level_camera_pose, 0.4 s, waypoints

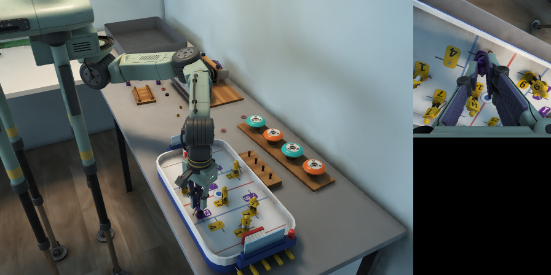R -18 750 726, 0 100 0, -76 0 65, 12. Base. Camera 1608, 0 59 81, 100 0 0
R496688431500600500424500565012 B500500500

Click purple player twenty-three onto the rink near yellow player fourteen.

R496690431500600500424500565000
